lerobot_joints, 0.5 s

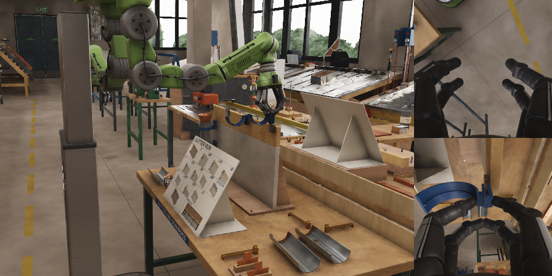R joints 3 7 68 45 104 152 108, 572 -271 409, 6 -20 -98, 100 0 6, 20, tips 18 -16 145, 18 19 146, -18 5 141, -18 -4 140. L joints 97 -17 72 64 105 165 -27, 31 588 346, -1 0 -100, -82 57 0, 66, tips 19 41 146, 18 -41 146, -18 -40 147, -18 41 147. Torso joints 828. Base. Camera -229 -1560 647, 37 90 -22, 93 -38 2
{"right_j1.pos": 2.9, "right_j2.pos": 6.7, "right_j3.pos": 67.8, "right_j4.pos": 44.8, "right_j5.pos": 103.8, "right_j6.pos": 152.4, "right_j7.pos": 107.8, "right_grip.pos": 16, "right_thumb_x.pos": 18.2, "right_thumb_y.pos": -16.4, "right_thumb_z.pos": 144.9, "right_index_x.pos": 18.4, "right_index_y.pos": 19.3, "right_index_z.pos": 146.3, "right_middle_x.pos": -18.4, "right_middle_y.pos": 4.8, "right_middle_z.pos": 140.6, "right_ring_x.pos": -18.4, "right_ring_y.pos": -4.3, "right_ring_z.pos": 140.5, "left_j1.pos": 97.2, "left_j2.pos": -17.2, "left_j3.pos": 71.7, "left_j4.pos": 63.7, "left_j5.pos": 104.6, "left_j6.pos": 164.9, "left_j7.pos": -27.3, "left_grip.pos": 52, "left_thumb_x.pos": 18.9, "left_thumb_y.pos": 40.8, "left_thumb_z.pos": 146.3, "left_index_x.pos": 18.4, "left_index_y.pos": -40.7, "left_index_z.pos": 146.1, "left_middle_x.pos": -18.4, "left_middle_y.pos": -40.4, "left_middle_z.pos": 146.5, "left_ring_x.pos": -18.4, "left_ring_y.pos": 40.9, "left_ring_z.pos": 146.8, "t1.pos": 828.1, "forward.pos": 0.0, "left.pos": 0.0, "turn_left.pos": 0.0}

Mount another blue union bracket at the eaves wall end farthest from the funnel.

{"right_j1.pos": 2.9, "right_j2.pos": 5.8, "right_j3.pos": 67.0, "right_j4.pos": 44.8, "right_j5.pos": 107.4, "right_j6.pos": 148.3, "right_j7.pos": 111.6, "right_grip.pos": 4, "right_thumb_x.pos": 18.3, "right_thumb_y.pos": 19.2, "right_thumb_z.pos": 123.2, "right_index_x.pos": 18.4, "right_index_y.pos": -33.7, "right_index_z.pos": 105.3, "right_middle_x.pos": -18.4, "right_middle_y.pos": -30.4, "right_middle_z.pos": 113.2, "right_ring_x.pos": -18.4, "right_ring_y.pos": 30.3, "right_ring_z.pos": 114.0, "left_j1.pos": 97.2, "left_j2.pos": -17.2, "left_j3.pos": 71.5, "left_j4.pos": 63.9, "left_j5.pos": 104.7, "left_j6.pos": 164.8, "left_j7.pos": -27.3, "left_grip.pos": 52, "left_thumb_x.pos": 18.9, "left_thumb_y.pos": 40.6, "left_thumb_z.pos": 146.3, "left_index_x.pos": 18.4, "left_index_y.pos": -41.3, "left_index_z.pos": 146.1, "left_middle_x.pos": -18.4, "left_middle_y.pos": -40.3, "left_middle_z.pos": 146.6, "left_ring_x.pos": -18.4, "left_ring_y.pos": 40.8, "left_ring_z.pos": 146.9, "t1.pos": 828.7, "forward.pos": 0.0, "left.pos": 0.1, "turn_left.pos": 0.0}
